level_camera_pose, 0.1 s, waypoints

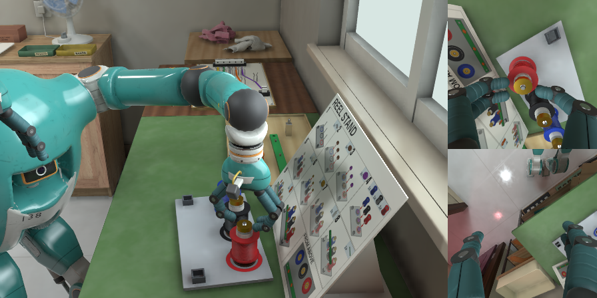R -353 348 617, 0 100 0, 54 0 84, 126, tips 0 -75 146, 12 74 147, -12 74 147. L 32 532 718, 0 100 0, -92 0 39, 37, tips 0 28 130, 12 -27 131, -12 -27 131. Base. Camera 628, -1 46 89, 100 2 0
R412587404500600500554500584126t500500500i500500500m500500500 L508633429500600500408500539037t500500500i500500500m500500500 B500500500

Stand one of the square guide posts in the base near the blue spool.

L508626432
